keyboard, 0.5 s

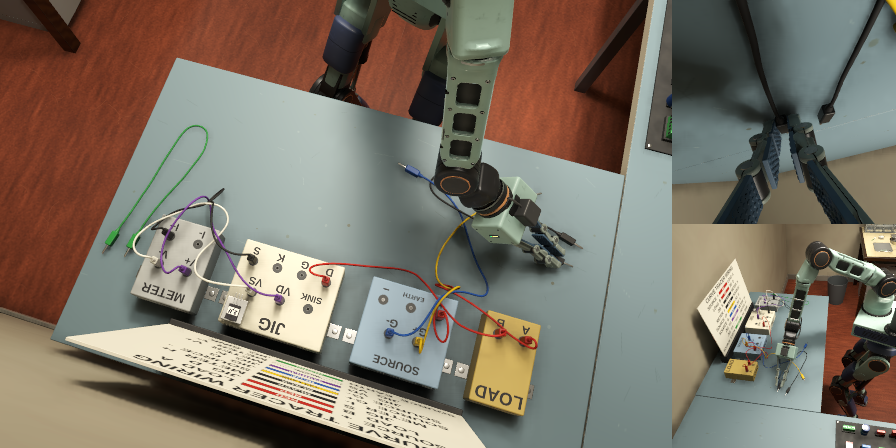R 369 947 236, 70 64 -32, 42 0 91, 11. Base. Camera 1772, -1 95 30, 100 1 0

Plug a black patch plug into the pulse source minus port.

> a21 r72 s5 k4 q7 j9 x11
